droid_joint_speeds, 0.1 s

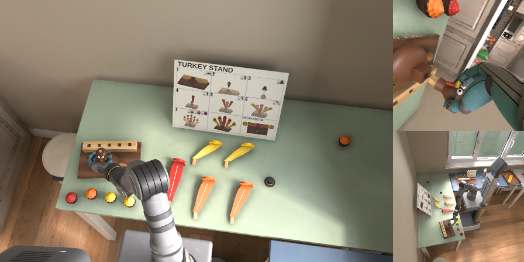R joints -18 41 20 125 -20 -49 -84, 433 337 146, 88 24 -42, -28 96 -5, 33, tips 13 16 104, 18 62 105, 4 62 105. Torso joints 586. Base. Camera -60 -111 1474, 43 8 -90, 14 -99 -2

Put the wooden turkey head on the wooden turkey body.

[-0.03, 0.05, -0.01, -0.04, 0.03, -0.01, -0.02, 0.77, 0.000, 0.000, 0.000, 0.000, 0.000, 0.000, 0.000, 0.000, 0.000, 0.000, 0.000, 0.000, 0.00]
